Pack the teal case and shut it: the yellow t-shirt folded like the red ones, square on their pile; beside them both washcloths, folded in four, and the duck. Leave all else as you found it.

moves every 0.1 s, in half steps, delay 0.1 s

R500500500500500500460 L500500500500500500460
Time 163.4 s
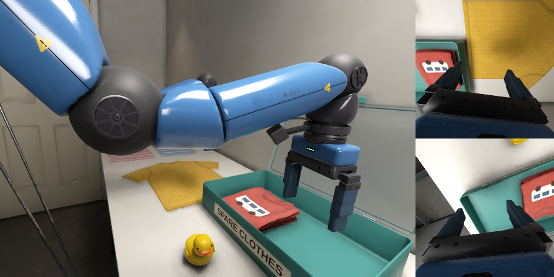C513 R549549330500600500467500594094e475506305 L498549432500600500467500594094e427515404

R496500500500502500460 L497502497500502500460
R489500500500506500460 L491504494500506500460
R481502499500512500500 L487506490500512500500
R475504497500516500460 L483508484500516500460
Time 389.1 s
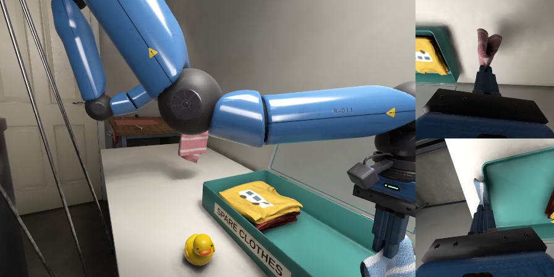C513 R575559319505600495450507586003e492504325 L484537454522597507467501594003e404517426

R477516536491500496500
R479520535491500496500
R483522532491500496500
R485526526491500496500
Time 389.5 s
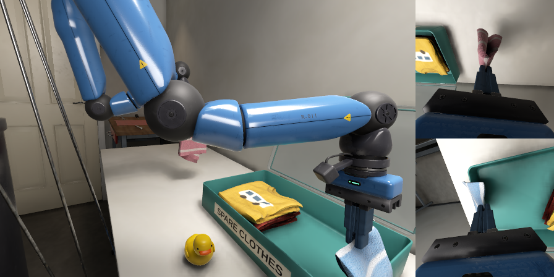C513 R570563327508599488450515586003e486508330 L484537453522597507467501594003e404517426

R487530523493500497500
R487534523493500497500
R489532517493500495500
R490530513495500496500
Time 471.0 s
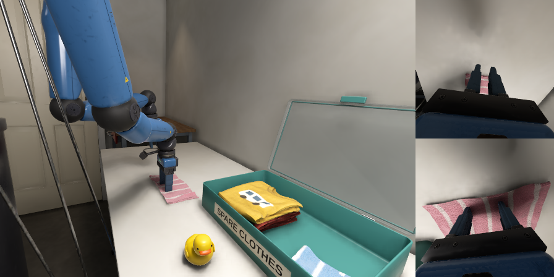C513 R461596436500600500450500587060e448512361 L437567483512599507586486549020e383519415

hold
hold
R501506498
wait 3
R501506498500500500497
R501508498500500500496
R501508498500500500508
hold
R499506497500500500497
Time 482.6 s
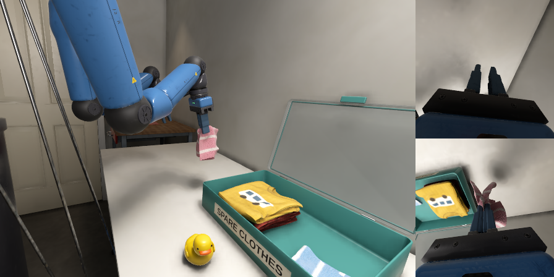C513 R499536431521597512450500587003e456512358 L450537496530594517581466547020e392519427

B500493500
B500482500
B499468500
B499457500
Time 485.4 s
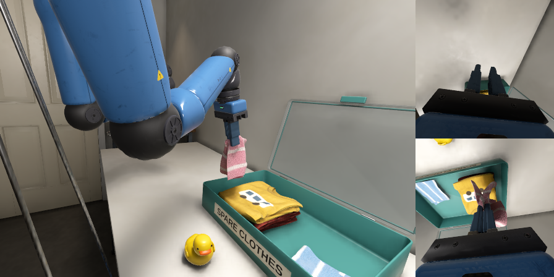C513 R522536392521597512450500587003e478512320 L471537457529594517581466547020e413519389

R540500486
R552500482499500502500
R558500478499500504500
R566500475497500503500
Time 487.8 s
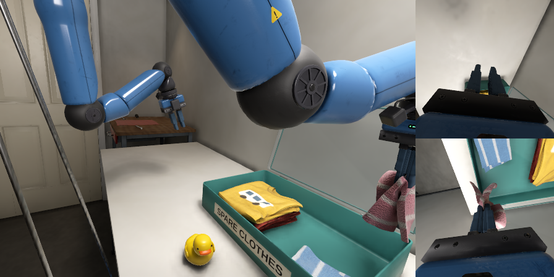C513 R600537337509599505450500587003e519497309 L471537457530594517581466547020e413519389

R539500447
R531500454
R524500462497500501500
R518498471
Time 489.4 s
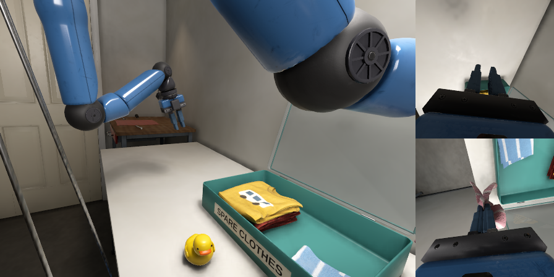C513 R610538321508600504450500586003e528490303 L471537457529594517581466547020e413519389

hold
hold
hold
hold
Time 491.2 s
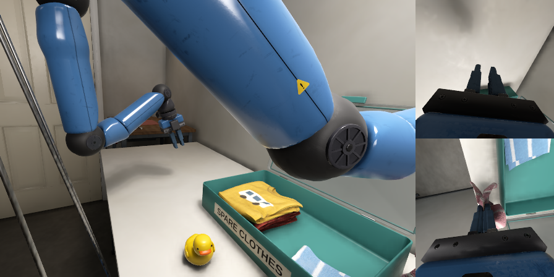C513 R610559321508600504450500586003e528510303 L471558457529594517581466547020e413538388

hold
L500498500
hold
hold
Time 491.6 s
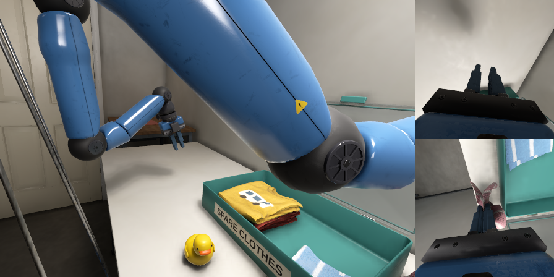C513 R610560322508600504450500586003e528513303 L471560457529594517581466547020e413541389

hold
hold
R499504502
R497508501
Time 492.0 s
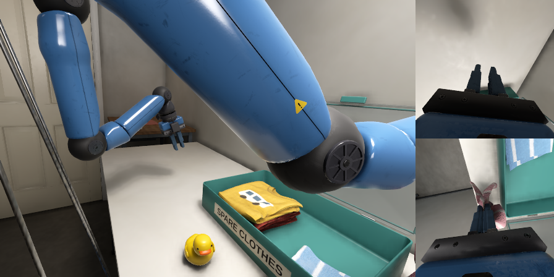C513 R610560321508600504450500586003e528513303 L472560457529594517581466547020e413541389

R495514502499500502500
R494518504
R495522507499502502500
R493524508499502504500
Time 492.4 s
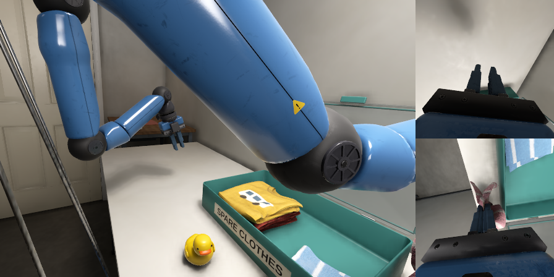C513 R609563322507600504450500586003e527513303 L471560457529594517581466547020e413541389

R492518510
R491514511499500502500
R490510515497500501500
R488504519494500498500
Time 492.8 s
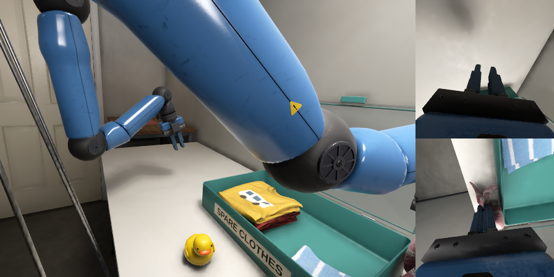C513 R607567324505600503450500587003e527513304 L472560457529594517581466547020e413541389

R487502523495500496500
R484504524494500498500
R483502526494500498500
R484500528495500496500
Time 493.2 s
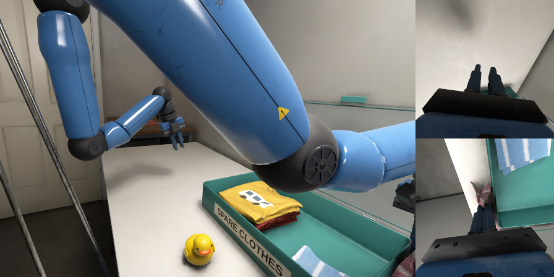C513 R605569329506600499450504587003e524515307 L471560457529594517581466547020e413541389

R485502526493500495500
R486504524493500497500
R486502524493500497500
R486502524493500495500
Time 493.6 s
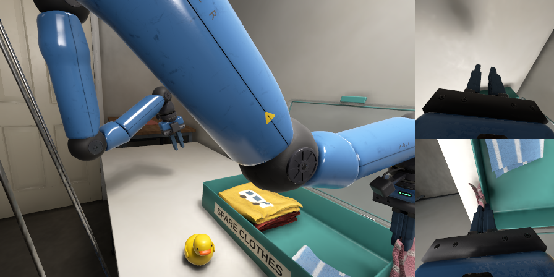C513 R601569335509599494451510586003e521517311 L471560457529594517581466547020e413541389

R484502524493500495500
R484502524493500495500
R486504524493500497500
R487506523494500498500
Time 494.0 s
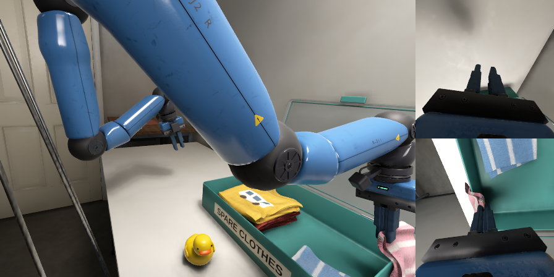C513 R598570340513598488451516586003e518519314 L472560457529594517581466547020e413541389

R487510521494500498500
R489514517494500498500
R494508510
hold
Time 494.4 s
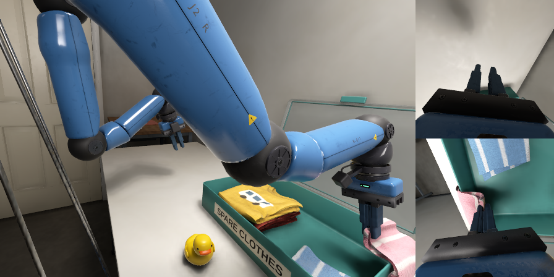C513 R595572345515598484451521585003e516519317 L472560457529594517581466547020e413541389

hold
hold
hold
hold
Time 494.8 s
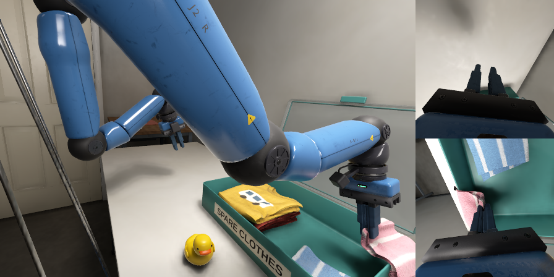C513 R595572345515598484452521585003e516519317 L471560457529594517581466547020e413541389

hold
hold
hold
hold
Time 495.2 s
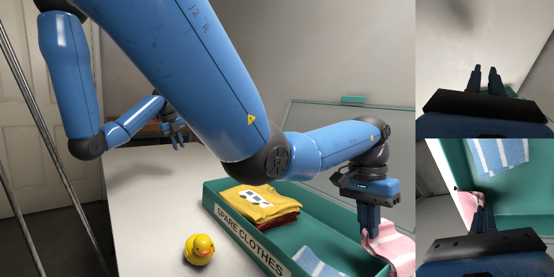C513 R595572345515598484452521585003e516519317 L471560457529594517581466547020e413541389

hold
hold
hold
hold
R499502504498500499500
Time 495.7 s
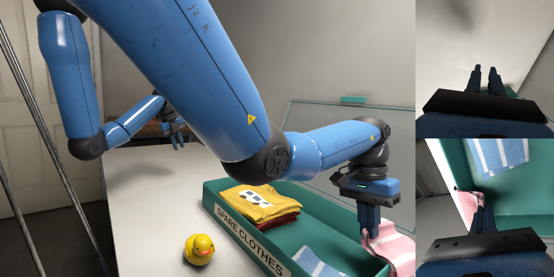C513 R595572345515598484452521585003e516519317 L472560457529594517581466547020e413541389

R496504505498498499500
R493508508496498499500
R491510511496496500500
R490512513494496500500
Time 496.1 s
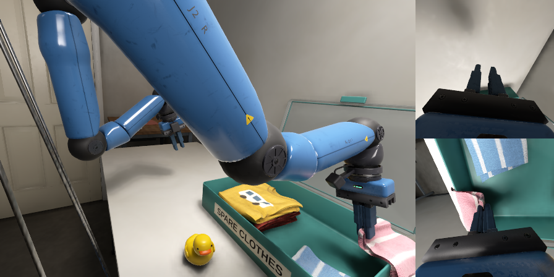C513 R594574347515597482451524584003e516519318 L472560457529594517581466547020e413541389

R490512515494496498500
R489514517496496499500
R489514517496498499500
R489512517496498499500
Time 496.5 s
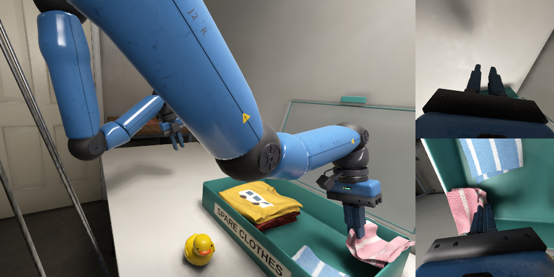C513 R592577350516596479448527581003e514519320 L471560457529594517581466547020e413541389

R489512517496498499500
R489512517496498499500
R489514517496496499500
R490516515496496499500
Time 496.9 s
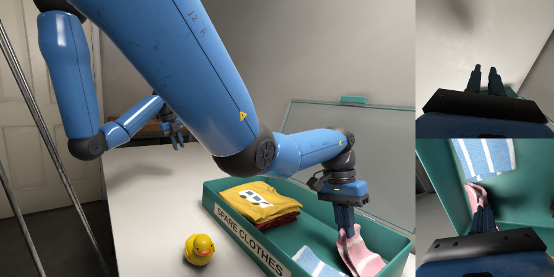C513 R589580354518595476447530580003e513518323 L472560457529594517581466547020e413541389

R490516513494498500500
R492516514494500500500
R492518514494500498500
R493520512496498499500
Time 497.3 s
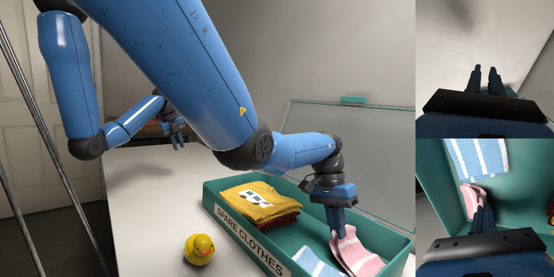C513 R588583357519594472447534578003e513517326 L471560457529594517581466547020e413541389

R494520510496498500500
R495520507496500500500
R496522505496500500500
R498522506
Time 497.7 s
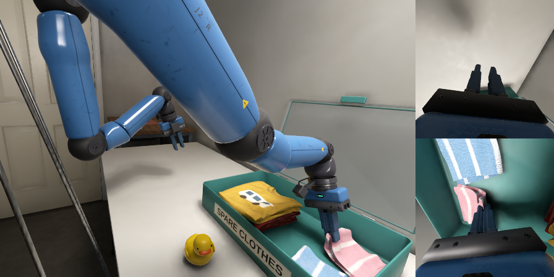C513 R586588359519593469446536576003e514514329 L471560457529594517581466547020e413541389

R498518506498500499500
R497512501
R498508499
R500504500
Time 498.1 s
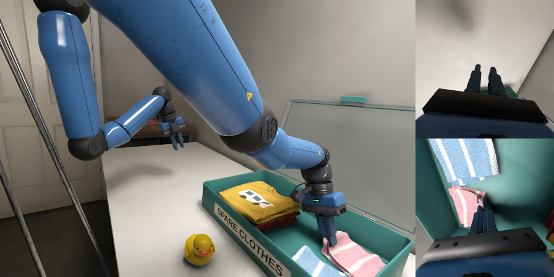C513 R586592360519593468446538575003e516511331 L472560457529594517581466547020e413541389

hold
hold
R500500500
R500500500499500502519
hold
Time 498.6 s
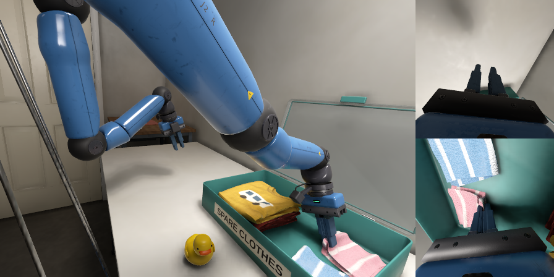C513 R586592360519593468446538575003e516511332 L471560457529594517581466547020e413541389

R497500501
R497500503502502501500
R496498505
R495498507504500501500
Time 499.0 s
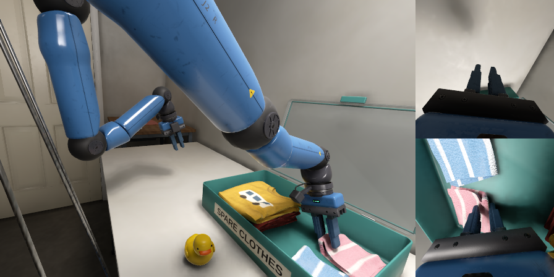C513 R586592361518593468446537576022e517510332 L472560457529594517581466547020e413541389

R495498507505500504500
R495494507507500505500
R497490507507500503500
R495490507507500505500
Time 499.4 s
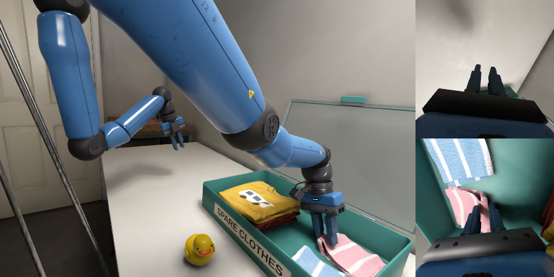C513 R585592362516594471446533577022e516511332 L471560457529594517581466547020e413541389

R494488510509500506500
R493484512509500506500
R491480511509500506500
R494472510510498506500
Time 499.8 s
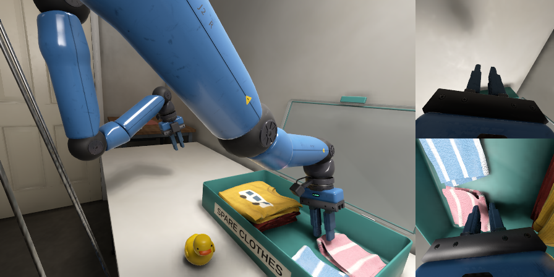C513 R583589364512596477444526579022e515513330 L472560457529594517581466547020e413541389

R493470508512496507500
R491466505512496507500
R490462503510494506500
R491464501509496506500
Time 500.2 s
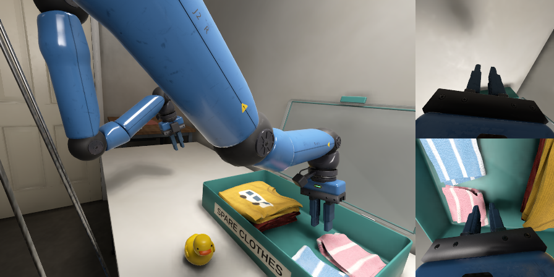C513 R582582366508599486442516579022e513516327 L472560457529594517581466547020e413541389

R492474499506498507500
R496486499503498503500
hold
R500500500
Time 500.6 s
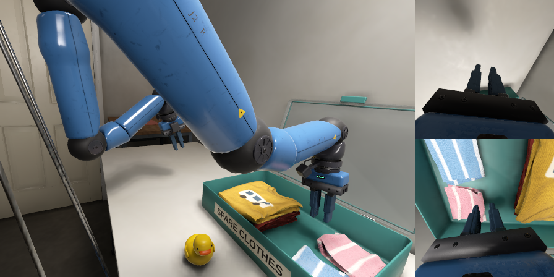C513 R580577366505599491439510578022e513518325 L471560457529594517581466547020e413541389

hold
R500498500
R500490500e500492500 L500490500e500492500
R500476500e500476500 L500476500e500476500
R500460500e500462500 L500460500e500462500
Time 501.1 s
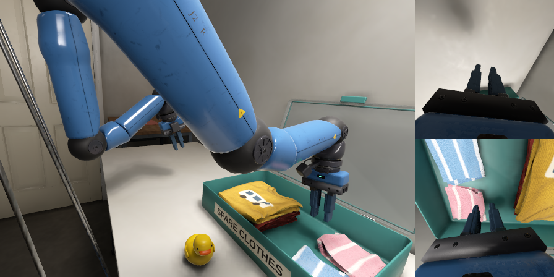C513 R580576366505599490439511578022e513517325 L472559457529594517581466547020e413540389

R498450499e500458500 L498450499e501458503
R498448499e500458500 L498448499e503458503
R498454499e500458500 L500454500e501458503
R500456500e500458500 L500458500e500458500
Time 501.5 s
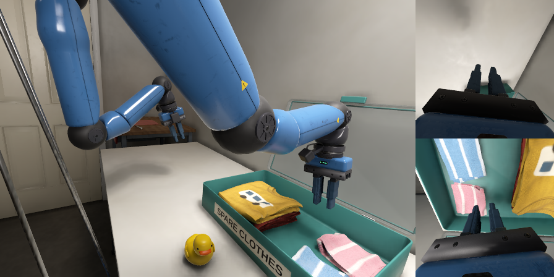C513 R580566366505599491439511578022e513509325 L471549457530594517581466547020e414532389

R500460500e500458500 L500460500e500460500
R500460500e500460500 L500460500e500460500
R500466500e500460500 L498468499e497460497
R500482500e500468500 L498482499e496468494
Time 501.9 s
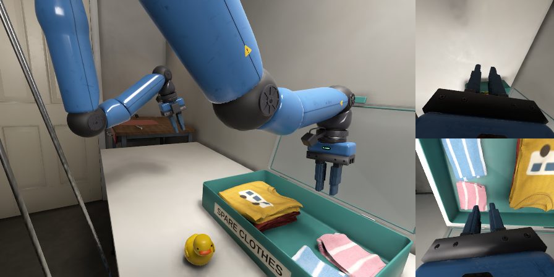C513 R580556366505599490439511578022e513499325 L472539457529594517581466547020e414522390

hold
hold
R500498500
hold
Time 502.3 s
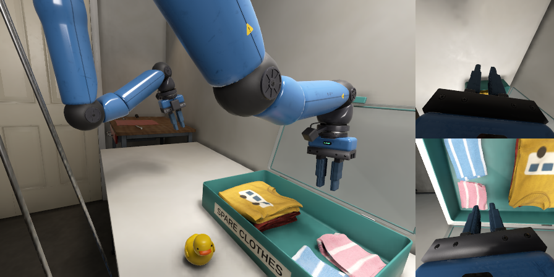C513 R580554366505599490439511578022e513495325 L471537457529594517581466547020e413518389

R500498500500500500540
R494498498500498500540
R487498495502492501540
R477500493501488503540
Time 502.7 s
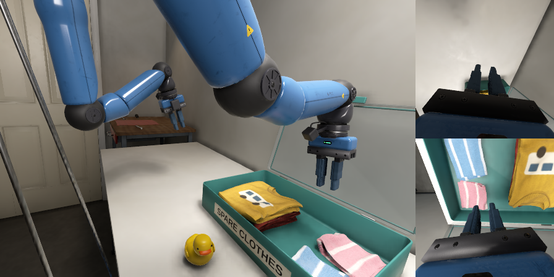C513 R580554366505599490438511578022e512496325 L471537457529594517581466547020e413519389

R470500490501484503540
R460500488501478503530
R452500485501474503500
R447502483503472503500
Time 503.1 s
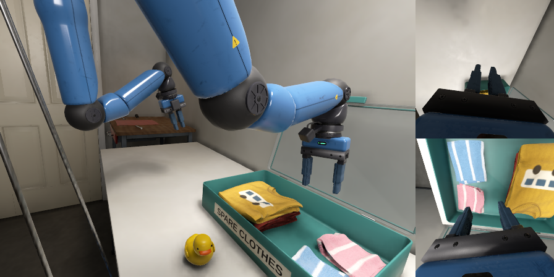C513 R573554364504600492429509570066e507501321 L471537457529594517581466547020e413519389

R440502482503468503500
R437504481503466503500
R437504481503466503500
R438504482502466505500
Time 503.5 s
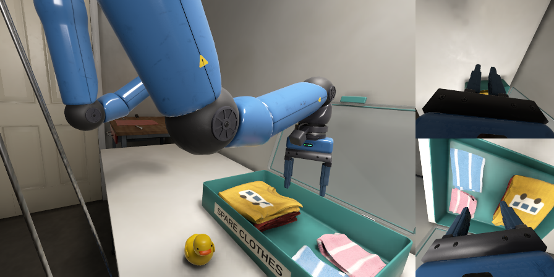C513 R560555360504600495414506551068e496509314 L471537457529594517581466547020e413519389

R440506482502464505500
R440506484502464505500
R438506483503466503500
R438506482503468503500
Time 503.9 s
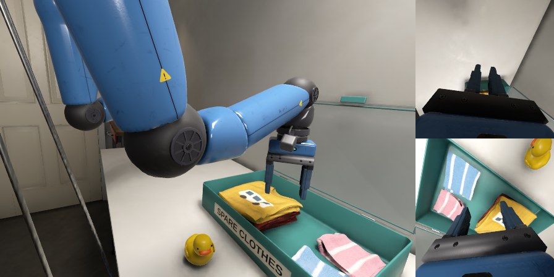C513 R547556357502600498403502526068e486514308 L471537457529594517581466547020e413519389

R438506482501468503500
R440508484501470503500
R439510486499472502500
R437512485500472500500
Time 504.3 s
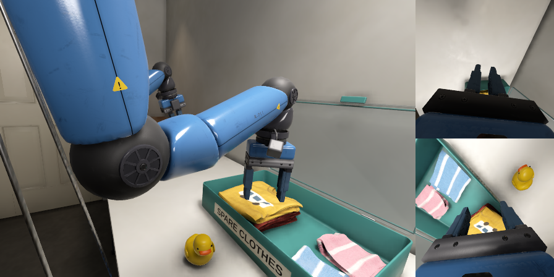C513 R533557353500600500400500502068e476517300 L471537457529594517581466547020e413519389

R437514485500470500500
R439514486499472502500
R441516485499472502500
R446518485500472500500
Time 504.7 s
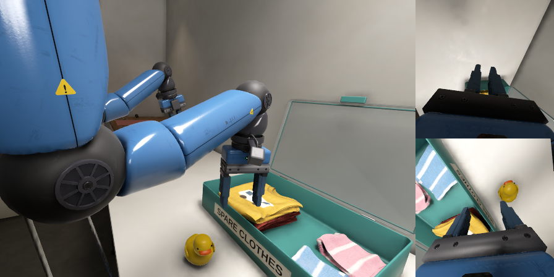C513 R519560350500600500402500480068e467519293 L471537457529594517581466547020e413519389

R451520487500474500500
R458522487502476501500
R464524488502480501500
R471522491500486500500
